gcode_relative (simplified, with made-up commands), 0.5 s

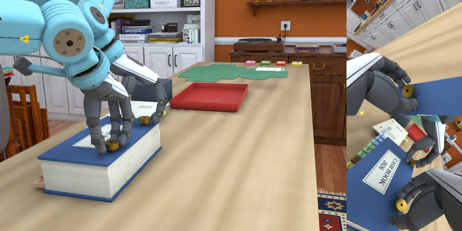R 568 -81 90, 0 -1 -100, 14 99 -1, 33, tips 15 23 124, 24 70 126, 6 71 125. L 565 81 91, 0 1 -100, -84 -54 0, 33, tips 15 -23 124, 24 -71 126, 7 -71 125. Base. Camera 865 -625 309, -30 91 -27, 95 31 -2

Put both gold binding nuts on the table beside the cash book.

T1 G91 G1 X-0.8 Y0.5 Z0.0 A0.2 B-0.1 C-36.0 S32.7
T2 G91 G1 X-0.5 Y0.6 Z0.7 A0.0 B-0.2 C-36.5 S33.2
